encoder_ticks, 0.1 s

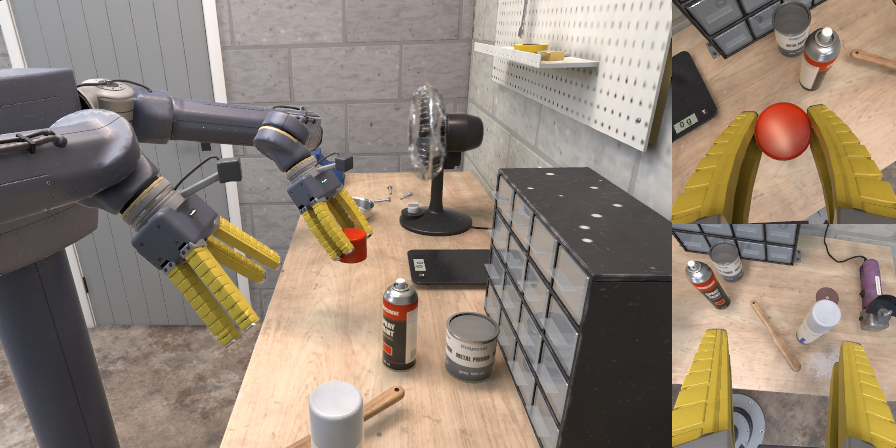R joints 99 42 -95 127 -149 85 49, 605 -119 252, 64 21 -74, 32 -95 0, 110. L joints 70 50 -71 128 -164 102 34, 596 221 170, 61 -8 -79, -14 -99 0, 54. Camera 878 -536 553, -35 85 -39, 93 37 -3
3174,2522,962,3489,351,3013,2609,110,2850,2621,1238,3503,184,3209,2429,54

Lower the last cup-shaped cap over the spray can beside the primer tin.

3174,2522,963,3489,351,3012,2609,110,2901,2549,1209,3440,193,3220,2432,39
